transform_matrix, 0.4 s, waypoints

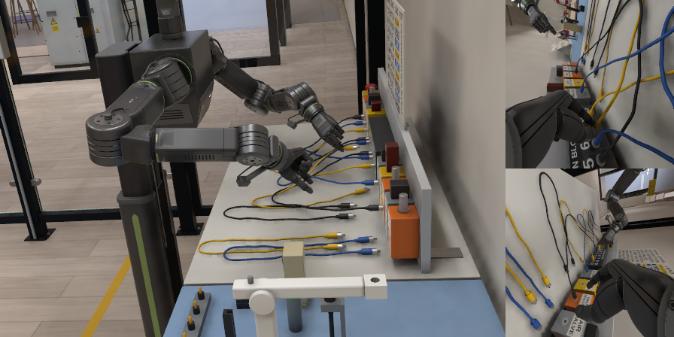R 419 -402 171, 64 2 -76, 0 100 3, 20, tips 13 17 105, 13 62 106, 5 37 62, -8 34 55, -18 32 50. L 500 26 93, 64 6 -77, -13 99 -3, 0, tips 9 -32 105, 14 -45 106, 5 -38 53, -8 -36 47, -18 -35 43. Base. Camera 476 -1630 721, -13 92 -38, 99 10 -10
right matrix: -0.765 0.002 0.644 0.419 0.023 0.999 0.024 -0.402 -0.644 0.033 -0.764 0.171; gripper: 0.020; thumb: 0.013 0.017 0.105; index: 0.013 0.062 0.106; middle: 0.005 0.037 0.062; ring: -0.008 0.034 0.055; little: -0.018 0.032 0.050
left matrix: -0.760 -0.126 0.638 0.500 -0.116 0.992 0.057 0.026 -0.640 -0.031 -0.768 0.093; gripper: 0.000; thumb: 0.009 -0.032 0.105; index: 0.014 -0.045 0.106; middle: 0.005 -0.038 0.053; ring: -0.008 -0.036 0.047; little: -0.018 -0.035 0.043
base: 0.000 0.000 0.000

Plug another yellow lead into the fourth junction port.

right matrix: -0.765 0.003 0.644 0.419 0.023 0.999 0.023 -0.403 -0.643 0.032 -0.765 0.171; thumb: 0.012 0.016 0.104
left matrix: -0.768 0.006 0.640 0.521 -0.014 1.000 -0.026 0.084 -0.640 -0.029 -0.768 0.069; thumb: 0.014 -0.048 0.099; index: 0.017 -0.030 0.100; ring: -0.008 -0.035 0.048
